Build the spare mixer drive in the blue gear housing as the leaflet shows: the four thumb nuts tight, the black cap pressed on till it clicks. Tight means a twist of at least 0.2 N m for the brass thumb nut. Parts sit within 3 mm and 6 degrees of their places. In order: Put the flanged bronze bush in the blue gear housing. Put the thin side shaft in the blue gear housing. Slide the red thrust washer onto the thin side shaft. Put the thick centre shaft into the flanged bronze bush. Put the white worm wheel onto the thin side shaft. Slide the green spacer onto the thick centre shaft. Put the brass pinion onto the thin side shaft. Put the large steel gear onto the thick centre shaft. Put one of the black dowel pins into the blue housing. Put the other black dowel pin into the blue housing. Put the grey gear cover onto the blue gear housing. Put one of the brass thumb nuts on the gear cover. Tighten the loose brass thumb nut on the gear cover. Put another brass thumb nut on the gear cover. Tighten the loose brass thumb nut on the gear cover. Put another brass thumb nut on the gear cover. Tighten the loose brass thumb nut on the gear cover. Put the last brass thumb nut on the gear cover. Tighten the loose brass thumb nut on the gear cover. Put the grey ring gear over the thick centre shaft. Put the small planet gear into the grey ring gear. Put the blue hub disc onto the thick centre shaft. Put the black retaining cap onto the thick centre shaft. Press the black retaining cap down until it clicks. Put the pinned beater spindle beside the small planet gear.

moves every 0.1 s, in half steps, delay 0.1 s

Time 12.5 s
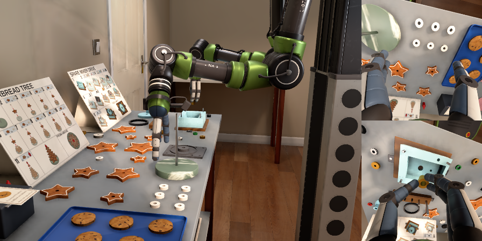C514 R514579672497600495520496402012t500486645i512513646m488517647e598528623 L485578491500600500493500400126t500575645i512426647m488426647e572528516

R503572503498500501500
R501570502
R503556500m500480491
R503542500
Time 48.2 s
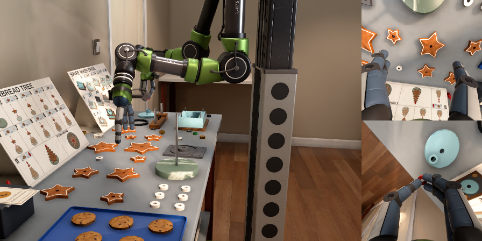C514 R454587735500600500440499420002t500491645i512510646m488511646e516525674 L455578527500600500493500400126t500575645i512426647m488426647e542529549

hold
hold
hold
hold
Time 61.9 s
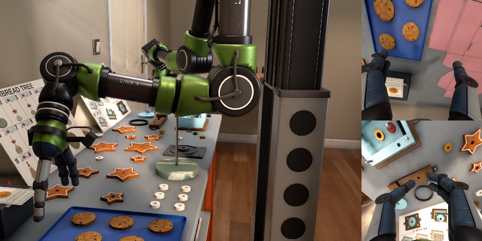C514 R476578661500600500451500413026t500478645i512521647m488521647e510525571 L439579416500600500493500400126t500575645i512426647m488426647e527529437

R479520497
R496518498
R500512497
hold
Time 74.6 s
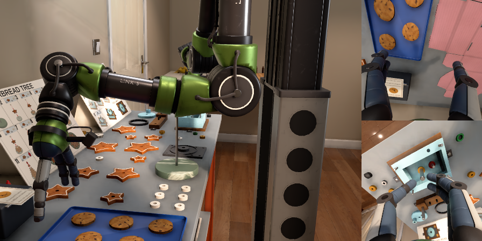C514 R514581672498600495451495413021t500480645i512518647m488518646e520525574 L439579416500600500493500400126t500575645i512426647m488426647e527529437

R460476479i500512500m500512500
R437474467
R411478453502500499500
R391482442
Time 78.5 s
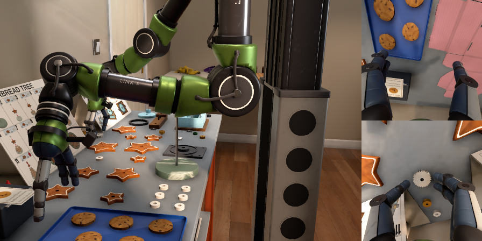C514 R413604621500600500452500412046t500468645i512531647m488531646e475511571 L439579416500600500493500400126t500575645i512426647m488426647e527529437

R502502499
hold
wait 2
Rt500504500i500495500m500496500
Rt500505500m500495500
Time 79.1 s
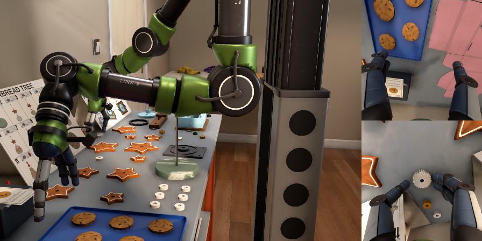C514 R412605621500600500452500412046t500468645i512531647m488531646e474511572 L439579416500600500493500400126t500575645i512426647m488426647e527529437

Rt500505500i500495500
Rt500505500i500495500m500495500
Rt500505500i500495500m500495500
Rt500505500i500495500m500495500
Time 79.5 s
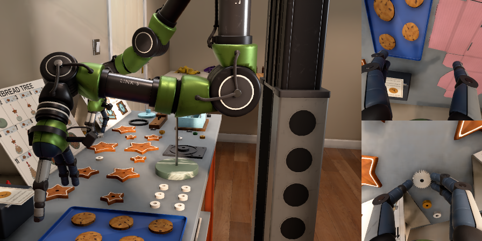C514 R412605621500600500452500412033t500474645i512524647m488525646e474511572 L439579416500600500493500400126t500575645i512426647m488426647e527529437

Rt500505500i500495500m500495500
Rt500505500i500495500m500495500
Rt500505500i500495500m500495500
Rt500505500i500495500m500495500
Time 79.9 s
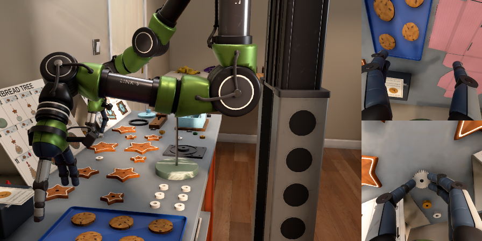C514 R412605621500600500452500412021t500480645i512519647m488519646e474511572 L439579416500600500493500400126t500575645i512426647m488426647e527529437

Rt500501500i500499500m500499500
Rt500504499i500497499m500498499
Rt500507497i500494498m500495498
hold
Rt500506498i500495498m500495499
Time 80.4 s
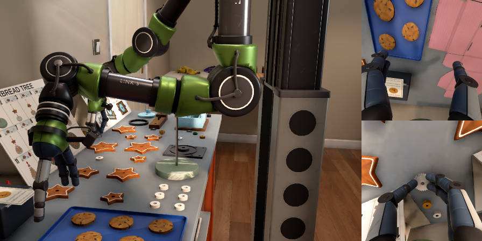C514 R412605621500600500452500412013t500485644i512515646m488516646e474511572 L439579416500600500493500400126t500575645i512426647m488426647e527529437

Ri500497499
R502494499t500498502i500499501m500500501
R502490499t500500502i500498501m500498501
R503486497t500501502i500498501
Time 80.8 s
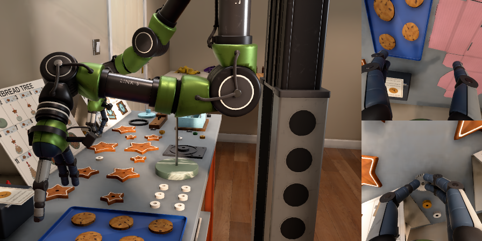C514 R412605621500600500452500412007t500488644i512511645m488513645e474511572 L439579416500600500493500400126t500575645i512426647m488426647e527529437

R504480499t500503501i500496501m500496501
R504478499t500504500i500496500m500496500
Rt500505500i500495500m500495500
Rt500505500i500496500m500495500
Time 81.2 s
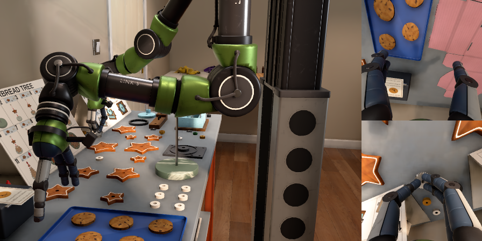C514 R412602621500600500452500412001t500490645i512508647m488509647e476512571 L439579416500600500493500400126t500575645i512426647m488426647e527529437

R502496499t500501500i500499500m500499500
R502498499t500503499i500497499m500498499
R502496499t500499499i500502499m500502499
R502494499t500487501i500513501m500513501
R503488497t500478501i500522501m500523501
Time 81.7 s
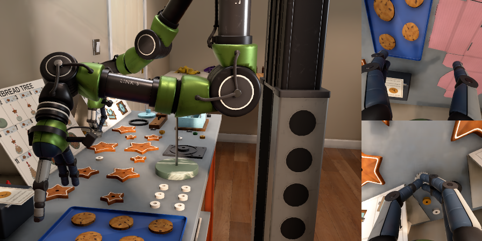C514 R413601621500600500452500412000t500494645i512505646m488506646e476512571 L439579416500600500493500400126t500575645i512426647m488426647e527529437

R504484499t500477500i500523500m500522500
R504478499m500514500
R502472499
R502470499i500503500
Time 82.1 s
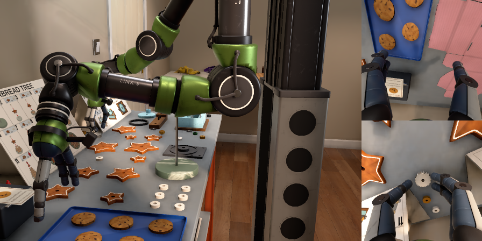C514 R413599621500600500452500412041t500470646i512528647m488528647e478513570 L439579416500600500493500400126t500575645i512426647m488426647e527529437

R500468500m500501500
R500476500
R500488500
R502502499
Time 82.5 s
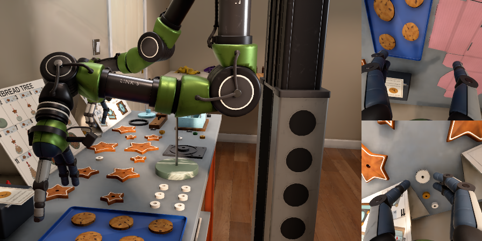C514 R412595621500600500452500412046t500468645i512531647m488531647e479514569 L440579416500600500493500400126t500575645i512426647m488426647e527529437

R502508499
R502510499
R502508499
hold
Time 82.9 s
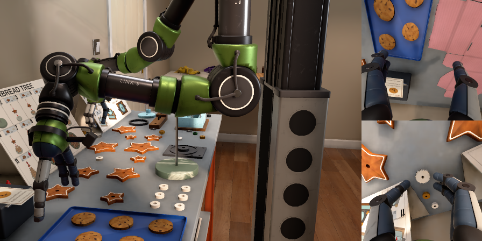C514 R412596621500600500452500412046t500468645i512531647m488531647e478514570 L439579416500600500493500400126t500575645i512426647m488426647e527529437

R503502500
hold
hold
hold
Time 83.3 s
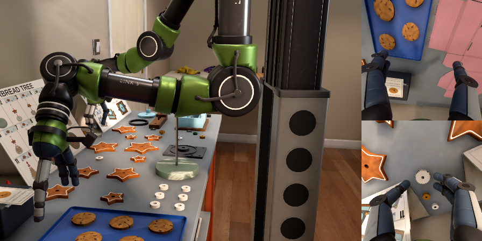C514 R412597621500600500452500412046t500468645i512531647m488531647e478514570 L439579416500600500493500400126t500575645i512426647m488426647e527529437

R502498499
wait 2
R496504501
R490512504
R488526505
R491536502
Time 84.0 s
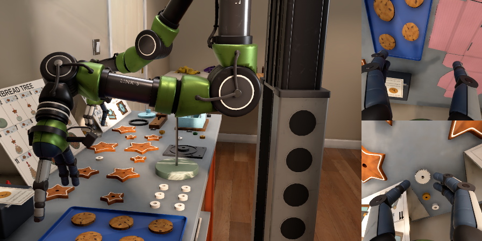C514 R411598622500600500452500412046t500468645i512531647m488531647e477513570 L440579416500600500493500400126t500575645i512426647m488426647e527529437

R496536501
R499528498500500500500
R502518499
R503510497
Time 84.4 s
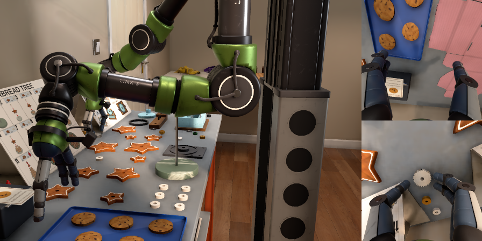C514 R410604622500600500452500412046t500468645i512531647m488531647e471508573 L439579416500600500493500400126t500575645i512426647m488426647e527529437

hold
hold
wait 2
Rt500505500i500495500m500495500
hold
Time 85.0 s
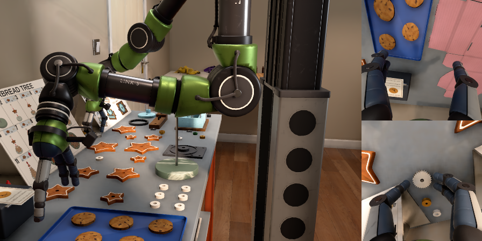C514 R410605622500600500452500412046t500468645i512531647m488531647e470507574 L440579416500600500493500400126t500575645i512426647m488426647e527529437

Rt500505500i500495500m500495500
Rt500505500i500495500m500495500
Rt500505500i500495500m500495500
Rt500504500i500495500m500495500
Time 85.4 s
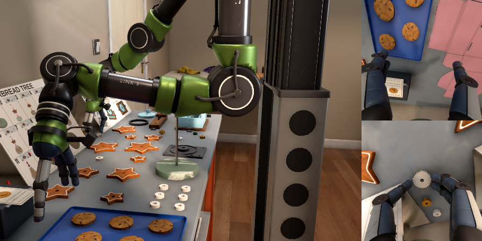C514 R410605622500600500452500412034t500474645i512525647m488525647e470507574 L439579416500600500493500400126t500575645i512426647m488426647e527529437

Rt500504500i500495500m500495500
Rt500504500i500495500m500495500
Rt500504500i500495500m500495500
Rt500504500i500495500m500494500
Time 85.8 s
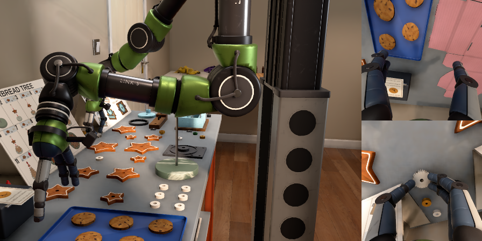C514 R410605622500600500452500412023t500479645i512519647m488519647e470507574 L439579416500600500493500400126t500575645i512426647m488426647e527529437

Rt500499500i500499500m500499500
Rt500503499i500498499m500497499
Rt500507498i500495498m500495498
Rt500507498m500495498
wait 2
R502494499
R502488499
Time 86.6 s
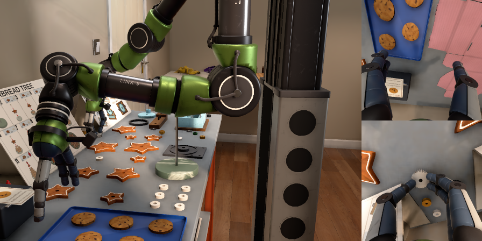C514 R410605622500600500452500412020t500480646i512517647m488517647e470507574 L439579416500600500493500400126t500575645i512426647m488426647e527529437

R503482500
R503476500
R503470500
R503466497
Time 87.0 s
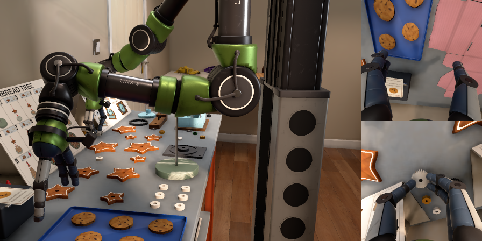C514 R410602622500600500452500412020t500480646i512517647m488517647e472509573 L439579416500600500493500400126t500575645i512426647m488426647e527529437

R503466497
R503466497
R503472497
R502476499
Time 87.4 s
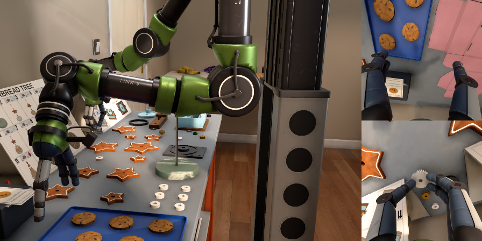C514 R410597622500600500452500413020t500480646i512517647m488517647e475511571 L440579416500600500493500400126t500575645i512426647m488426647e527529437

R502484499
hold
hold
hold
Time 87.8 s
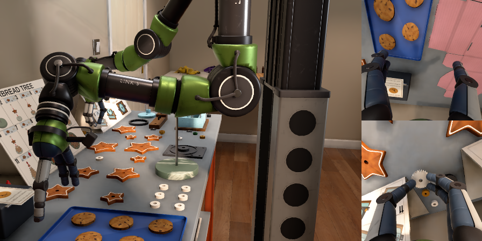C514 R410595622500600500452500412020t500480646i512517647m488517647e476512571 L439579416500600500493500400126t500575645i512426647m488426647e527529437

R506486500500502500500
R513472502
R530458511500504500500
R553448518500506500500
R582444530500510500500
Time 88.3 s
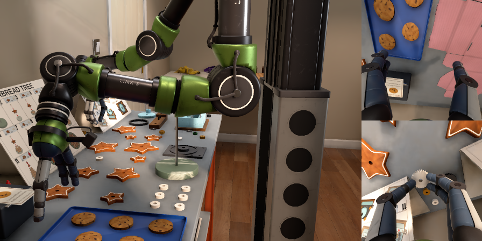C514 R412592623500600500451500413020t500480646i512517647m488517647e478514570 L439579416500600500493500400126t500575645i512426647m488426647e527529437

R606446540500514500500
R626452547500518500500
R638458552500520500500
R645466554500522500500
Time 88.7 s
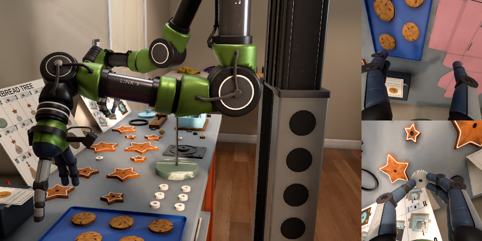C514 R426583629500600500445500417020t500480646i512517647m488517647e490520568 L440579416500600500493500400126t500575645i512426647m488426647e527529437

R649472555500522497500
R651478557500524497500
R652482556500526497500
R652488556500526500500
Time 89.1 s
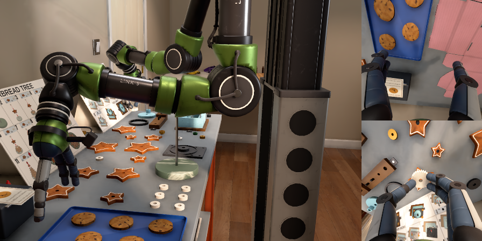C514 R450579638500600500435500424020t500480646i512517647m488517647e503524567 L440579416500600500493500400126t500575645i512426647m488426647e527529437

R652492556500526500500
R652496556502524499500
R652502556502524499500
R651508557502522499500
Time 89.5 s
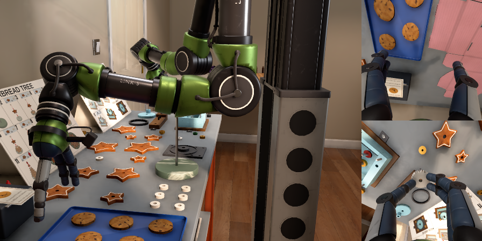C514 R474577648499600499425499434020t500480646i512517647m488517647e511526566 L440579416500600500493500400126t500575645i512426647m488426647e527529437

R649514555502522499500
R641522552502518499500
R626530547502514499500
R597540535502510499500
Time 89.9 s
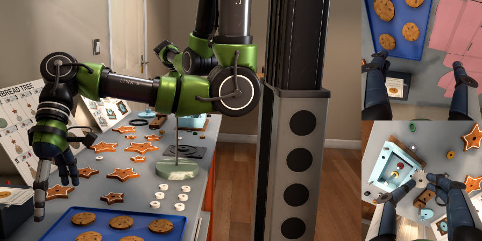C514 R498579657499600499417499444020t500480646i512517647m488517647e516526567 L440579416500600500493500400126t500575645i512426647m488426647e527529437

R568546523502508499500
R539544511
R520536504
R507524502
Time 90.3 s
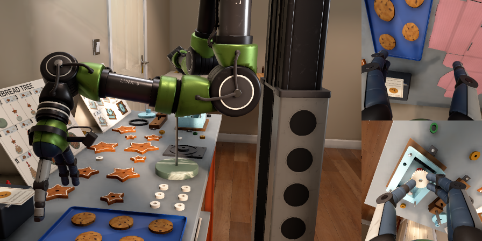C514 R510585662499600499415499448020t500480646i512517647m488517647e518526569 L440578416500600500493500400126t500575645i512426647m488426647e527529437

R503514500
hold
hold
hold
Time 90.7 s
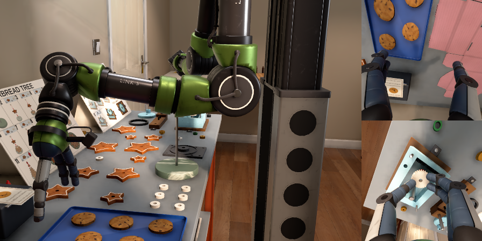C514 R512590662500600500414500448020t500480646i512517647m488517647e518526570 L439579416500600500493500400126t500575645i512426647m488426647e527529437

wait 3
R500500497
R499502498
hold
R500502500
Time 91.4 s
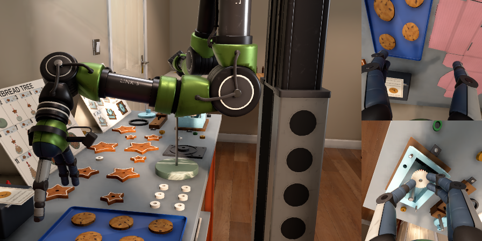C514 R511590662500600500414500448020t500480646i512517647m488517647e518526570 L439579416500600500493500400126t500575645i512426647m488426647e527529437

R502504499
R502504499
R502504499
R502504499
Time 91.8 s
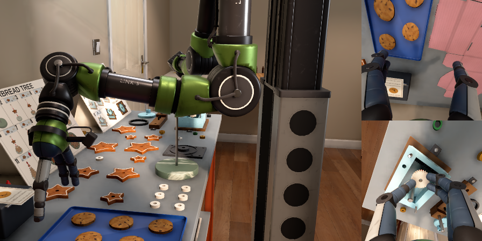C514 R511591662500600500414500448020t500480646i512517647m488517647e518526570 L439579416500600500493500400126t500575645i512426647m488426647e527529437

hold
R502504499
hold
hold
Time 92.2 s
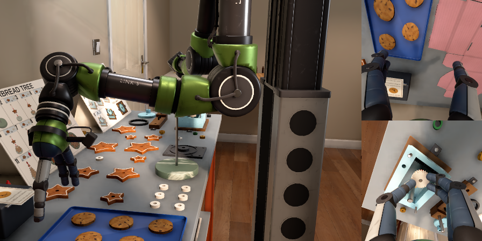C514 R511591663500600500414500448020t500480646i512517647m488517647e518526570 L439579416500600500493500400126t500575645i512426647m488426647e527529437

hold
R503498497
R503494497
R503490497
R502488499
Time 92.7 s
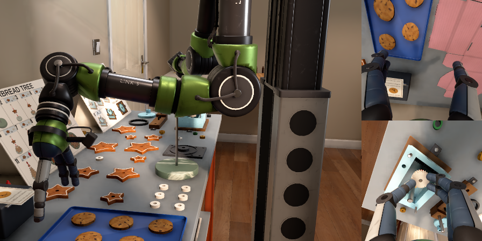C514 R511591662500600500414500448020t500480646i512517647m488517647e518526570 L439579416500600500493500400126t500575645i512426647m488426647e527529437

hold
hold
hold
hold
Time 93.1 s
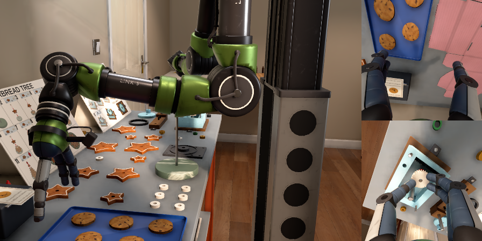C514 R511590662500600500414500448020t500480646i512517647m488517647e518526570 L439579416500600500493500400126t500575645i512426647m488426647e527529437

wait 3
R502498499
R500500500
hold
R502502499
R502504499
R502504499
